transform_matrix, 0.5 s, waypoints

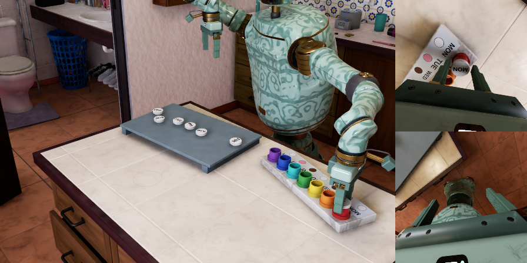R 355 -96 224, 0 0 -100, 0 -100 0, 110. L 342 769 64, 0 0 -100, 83 55 0, 49. Base. Camera 974 1478 701, -30 -84 -44, -94 34 -1
right matrix: 1.000 0.000 -0.003 0.355 0.000 -1.000 -0.002 -0.096 -0.003 0.002 -1.000 0.224; gripper: 0.110
left matrix: -0.551 0.835 -0.003 0.342 0.835 0.551 -0.003 0.769 -0.001 -0.004 -1.000 0.064; gripper: 0.049
base: 0.000 0.000 0.000

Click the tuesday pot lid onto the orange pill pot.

right matrix: 1.000 0.000 -0.002 0.354 0.000 -1.000 0.000 -0.097 -0.002 0.000 -1.000 0.225
left matrix: -0.549 0.836 -0.003 0.341 0.836 0.549 0.003 0.768 0.004 0.000 -1.000 0.066
